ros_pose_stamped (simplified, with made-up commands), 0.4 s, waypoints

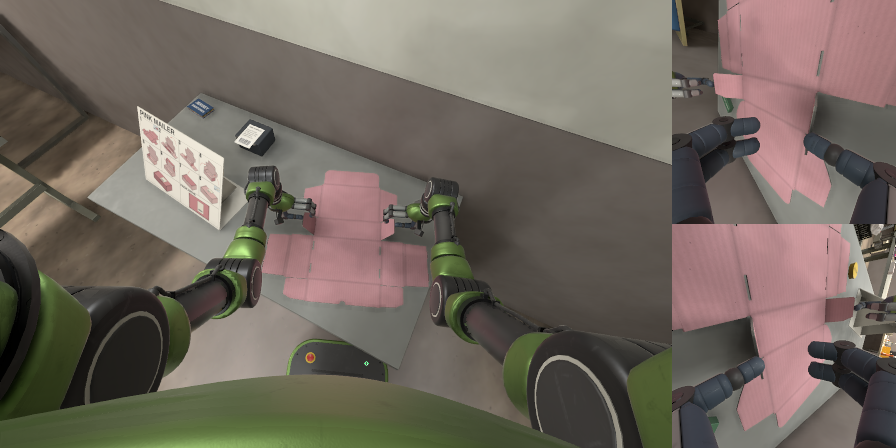R 578 -137 88, 0 71 -70, 0 70 71, 41, tips 0 -27 128, 12 31 130, -12 31 130. L 576 150 88, 1 -71 -70, 0 70 -71, 41, tips 0 28 128, 12 -31 130, -12 -31 130. Base. Camera 97 6 971, 46 4 -89, 9 -100 0
right_pose: {position: {x: 0.5775, y: -0.1372, z: 0.0876}, orientation: {x: 0.000, y: 0.923, z: 0.385, w: 0.002}}
right_gripper: {position: 0.0411}
right_thumb: {thumb_x: 0.0000, thumb_y: -0.0274, thumb_z: 0.1280}
right_index: {index_x: 0.0115, index_y: 0.0309, index_z: 0.1302}
right_middle: {middle_x: -0.0115, middle_y: 0.0309, middle_z: 0.1302}
left_pose: {position: {x: 0.5761, y: 0.1496, z: 0.0879}, orientation: {x: -0.003, y: 0.923, z: -0.385, w: 0.003}}
left_gripper: {position: 0.0415}
left_thumb: {thumb_x: 0.0000, thumb_y: 0.0276, thumb_z: 0.1282}
left_index: {index_x: 0.0115, index_y: -0.0309, index_z: 0.1304}
left_middle: {middle_x: -0.0115, middle_y: -0.0309, middle_z: 0.1304}
base: {forward: 0.0000, left: 0.0000, turn_left: 0.000}

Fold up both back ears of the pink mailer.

right_pose: {position: {x: 0.5744, y: -0.1001, z: 0.0882}, orientation: {x: -0.002, y: 0.900, z: 0.437, w: 0.001}}
right_gripper: {position: 0.0452}
right_thumb: {thumb_x: 0.0000, thumb_y: -0.0319, thumb_z: 0.1304}
right_index: {index_x: 0.0115, index_y: 0.0311, index_z: 0.1302}
right_middle: {middle_x: -0.0115, middle_y: 0.0311, middle_z: 0.1302}
left_pose: {position: {x: 0.5730, y: 0.1123, z: 0.0884}, orientation: {x: -0.002, y: 0.899, z: -0.438, w: 0.003}}
left_gripper: {position: 0.0452}
left_thumb: {thumb_x: 0.0000, thumb_y: 0.0317, thumb_z: 0.1303}
left_index: {index_x: 0.0115, index_y: -0.0310, index_z: 0.1303}
left_middle: {middle_x: -0.0115, middle_y: -0.0310, middle_z: 0.1303}
base: {forward: 0.0000, left: -0.0001, turn_left: 0.000}
